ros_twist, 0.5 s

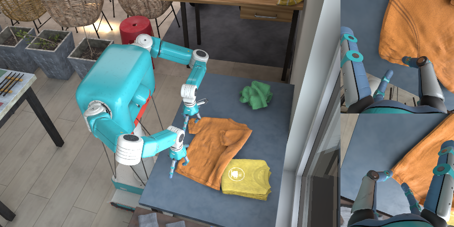R 383 -221 57, 0 0 -100, 99 -14 0, 30, tips 0 -22 123, 96 0 108, 0 22 123, -93 0 111. L 366 51 57, 0 -2 -100, 99 -15 0, 32, tips 0 23 123, 97 0 108, 0 -23 123, -96 0 108. Base. Camera 765 -1001 1369, -30 60 -74, 94 32 -12

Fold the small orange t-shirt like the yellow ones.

right_twist: {linear: {x: -0.017, y: 0.009, z: -0.037}, angular: {x: 0.02, y: 0.00, z: 0.00}}
right_gripper: {position: 0.030}
right_thumb: {thumb_x: 0.000, thumb_y: 0.000, thumb_z: 0.000}
right_index: {index_x: 0.000, index_y: 0.000, index_z: 0.000}
right_middle: {middle_x: 0.000, middle_y: 0.000, middle_z: 0.000}
right_ring: {ring_x: 0.000, ring_y: 0.000, ring_z: 0.000}
left_twist: {linear: {x: -0.002, y: 0.017, z: -0.038}, angular: {x: 0.01, y: 0.01, z: 0.09}}
left_gripper: {position: 0.032}
left_thumb: {thumb_x: 0.000, thumb_y: 0.000, thumb_z: 0.000}
left_index: {index_x: 0.000, index_y: 0.000, index_z: 0.000}
left_middle: {middle_x: 0.000, middle_y: 0.000, middle_z: 0.000}
left_ring: {ring_x: 0.000, ring_y: 0.000, ring_z: 0.000}
cmd_vel: {linear: {x: 0.000, y: 0.000}, angular: {z: 0.000}}
